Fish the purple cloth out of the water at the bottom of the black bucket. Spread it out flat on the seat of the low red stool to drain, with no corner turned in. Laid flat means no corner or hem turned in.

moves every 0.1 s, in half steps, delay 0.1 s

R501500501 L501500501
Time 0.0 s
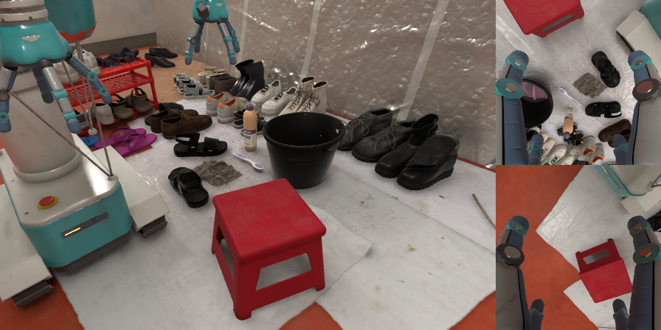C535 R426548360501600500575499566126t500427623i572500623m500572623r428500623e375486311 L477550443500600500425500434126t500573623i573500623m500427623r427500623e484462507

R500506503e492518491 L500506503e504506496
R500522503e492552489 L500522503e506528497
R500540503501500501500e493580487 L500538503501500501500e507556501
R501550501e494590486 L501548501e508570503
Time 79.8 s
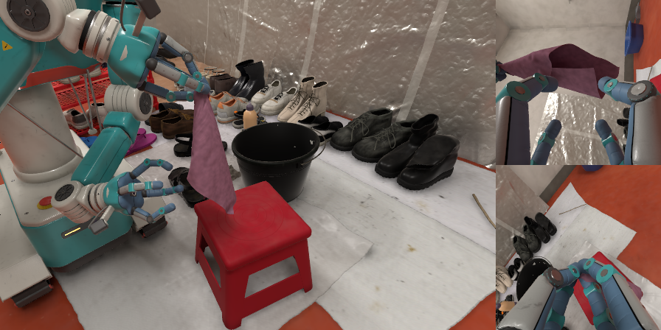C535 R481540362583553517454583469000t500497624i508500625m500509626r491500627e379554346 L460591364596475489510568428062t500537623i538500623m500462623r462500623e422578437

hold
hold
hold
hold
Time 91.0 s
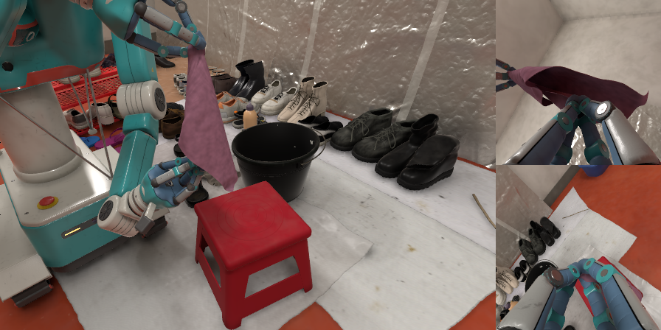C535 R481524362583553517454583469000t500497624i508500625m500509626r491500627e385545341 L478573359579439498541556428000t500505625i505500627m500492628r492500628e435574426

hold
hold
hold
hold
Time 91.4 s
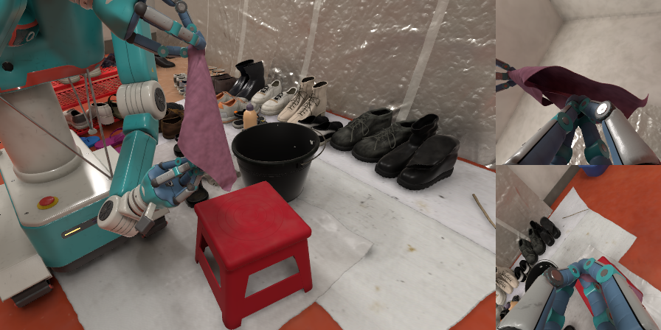C535 R481524362583553517454583469000t500497624i508500625m500509626r491500627e385545341 L478573359579439498541556428000t500505625i505500627m500492628r492500628e435574426

hold
hold
hold
R501500501 L503500506504506504500
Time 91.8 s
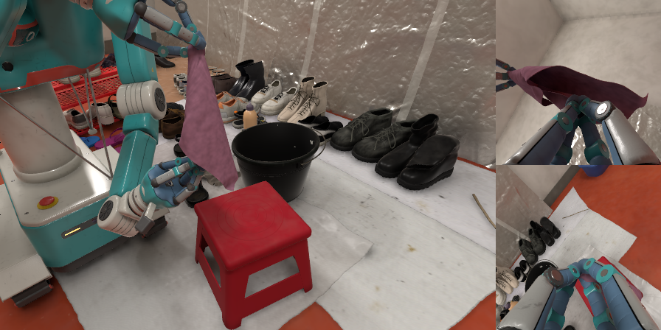C535 R481524362583553517454583469000t500497624i508500625m500509626r491500627e385545341 L478573359579439498541556428000t500505625i505500627m500492628r492500628e435574426

R501504499 L506502509507514510500
R504508496 L507506513510520516500
R506512492 L510508516514526520500
R507516490 L517512523515528521500e515522592
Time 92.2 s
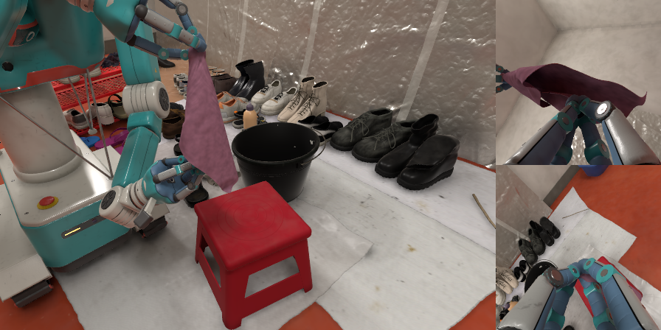C535 R481525361583553517454583469000t500497624i508500625m500509626r491500627e385545341 L479574360582445488530562427000t500505625i505500627m500492628r492500628e435577435

R507520487e489518503 L520514526515530521500e522514591
R507526484500498500500e486520506 L525516528515530521500
R509530483e484522507 L529516533514528520500
R510536482500498500500e483522506 L532518533515528521500
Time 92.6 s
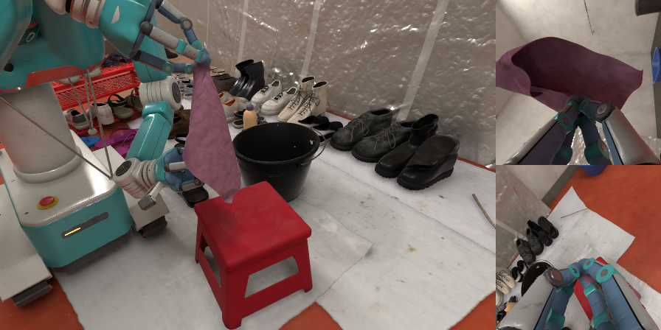C535 R483529358583553517454583469000t500497624i508500625m500509626r491500627e384547342 L483577364584461463503573432000t500505625i505500627m500492628r492500628e439580455

R510536482e484522507 L535518533515528521500
R507538482e483522506 L537516531514528520500
R507540484500498497500 L538516530515528521500
R506540486e482520504 L538512530515530521500
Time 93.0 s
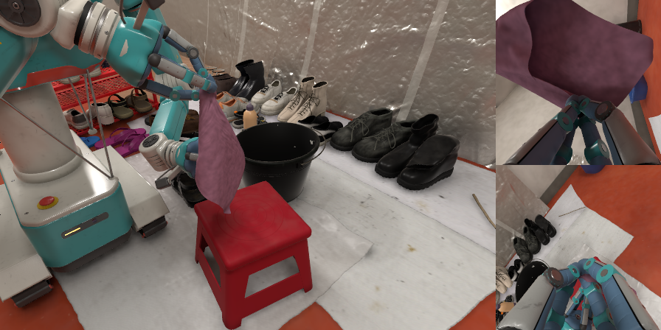C535 R485539353583553518454583468000t500497624i508500625m500509626r491500627e381552344 L491582371577482439475579444000t500505625i505500627m500492628r492500628e449576477

R504542484e483520506 L541512530515530521500
R504544487500498500500 L542510526514528520500
R503546489 L544508522515528521500
R503546492 L545506520514528523500
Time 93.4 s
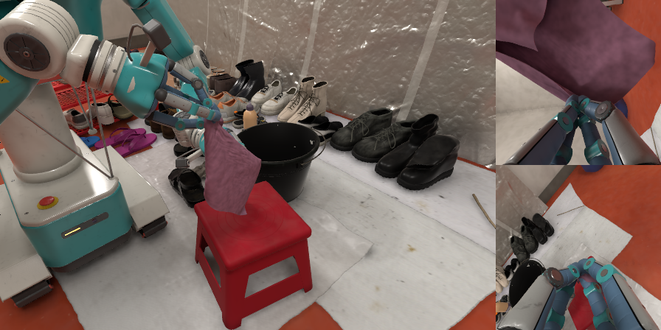C535 R486547350583552520456584468000t500497624i508500625m500509626r491500627e379554345 L498584376565499424454579460000t500505625i505500627m500492628r492500628e458569487

R500546494 L545506520514528523500
R499550496499498499500 L548506517515528521500
R500550497 L549504513514528520500
R501552501500498500500 L549502510514528520500
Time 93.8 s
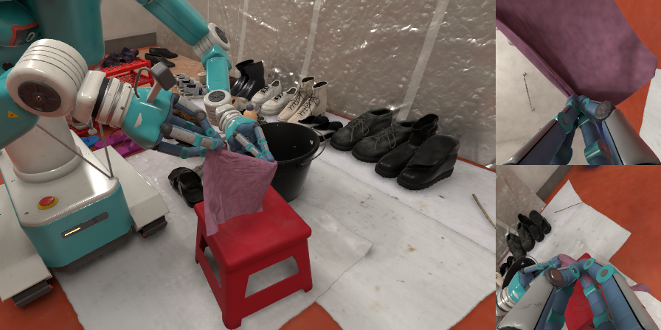C535 R486558348583551520456584467000t500497624i508500625m500509626r491500627e375558346 L507586379545518413435574481000t500505625i505500627m500492628r492500628e473555495

R500550506 L549500507515528521500
R499552507501498499500e480516500 L548502503515528521500
R500554508 L548502500515528521500
R500554511 L545502497515528521500
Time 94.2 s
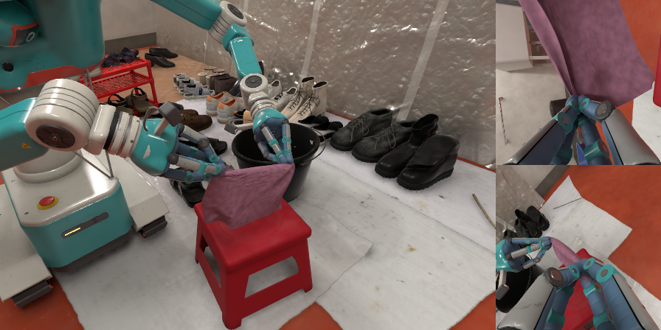C535 R486569349583551522457584467000t500497624i508500625m500509626r491500627e373561347 L516586380522533408423564505000t500505625i505500627m500492628r492500628e485542494

R501550516 L545500495515528521500
R503546514499498499500 L538502493515528521500
R503540514 L534500492515528521500
R501532513e493504496 L528500492515530521500
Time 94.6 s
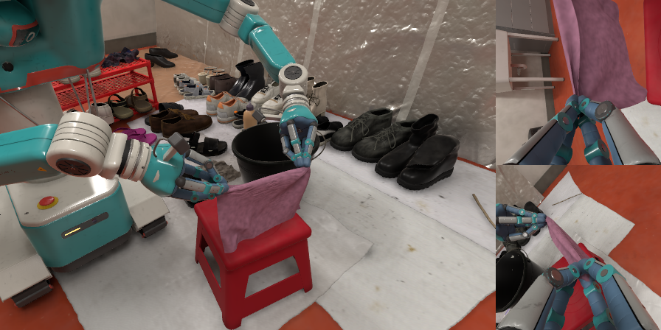C535 R486581352584550522458584467000t500497624i508500625m500509626r491500627e371562349 L525587378496545411418549529000t500505625i505500627m500492628r492500628e493536484

R501524510e493502490 L521502493517528520500
R501516504 L516502496514524517500
R501508504 L511502497510518513500
L504502499506510506500
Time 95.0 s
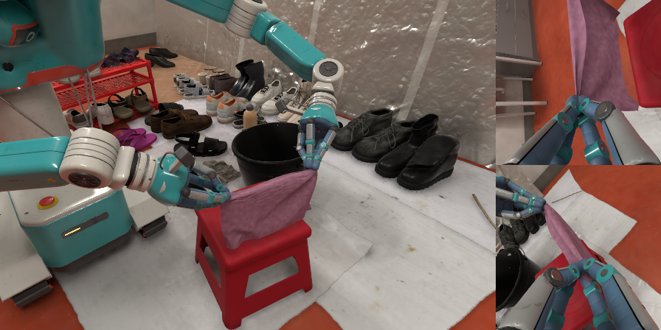C535 R487587354584550523459585466000t500497624i508500625m500509626r491500627e371562349 L529587377471551419420532550000t500505625i505500627m500492628r492500628e498534469

hold
hold
hold
hold
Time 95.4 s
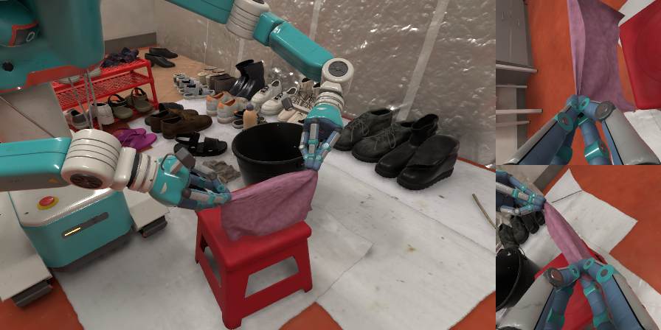C535 R487587354584550523459585466000t500497624i508500625m500509626r491500627e371562349 L529587377466552422421529554000t500505625i505500627m500492628r492500628e499534466

hold
hold
hold
hold
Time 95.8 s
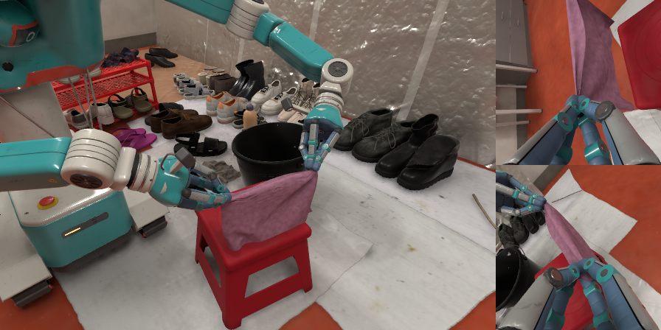C535 R487587354584550523458585466000t500497624i508500625m500509626r491500627e371562349 L529587377466553422421529554000t500505625i505500627m500492628r492500628e499534466

hold
hold
hold
hold
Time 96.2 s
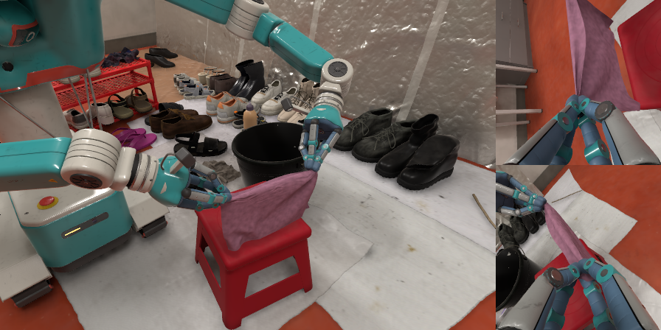C535 R487587354584550523458584466000t500497624i508500625m500509626r491500627e371562349 L529587377466553422421529554000t500505625i505500627m500492628r492500628e499534466

hold
hold
hold
hold
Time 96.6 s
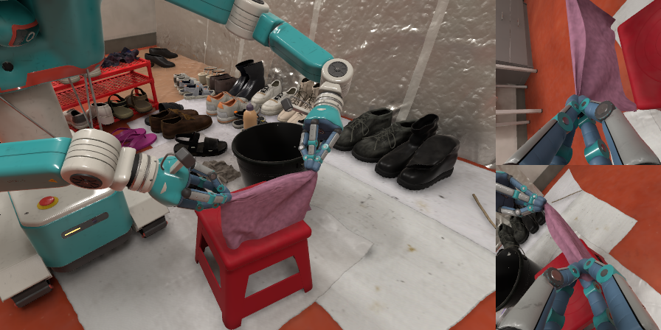C535 R487587354584550523458584466000t500497624i508500625m500509626r491500627e371562349 L529587377466553422421529554000t500505625i505500627m500492628r492500628e499534466

hold
hold
hold
hold
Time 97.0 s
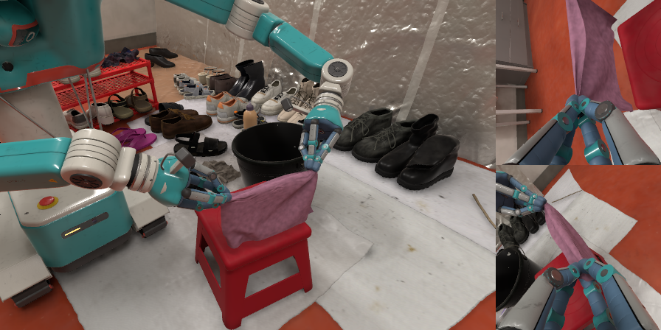C535 R487587354584550523458584466000t500497624i508500625m500509626r491500627e371562349 L529587377466553422421529554000t500505625i505500627m500492628r492500628e499534466

hold
hold
hold
hold
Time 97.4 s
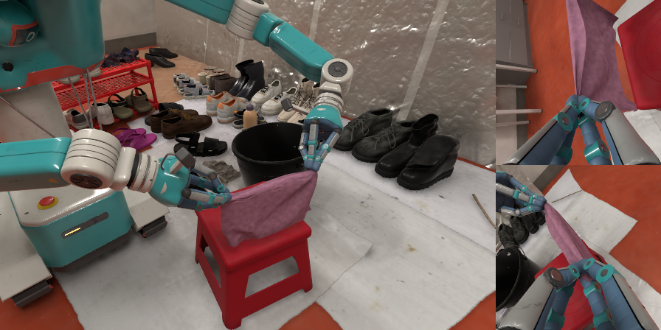C535 R487587354584550523458584466000t500497624i508500625m500509626r491500627e371562349 L529587377466553422421529554000t500505625i505500627m500492628r492500628e499534466

hold
hold
hold
hold
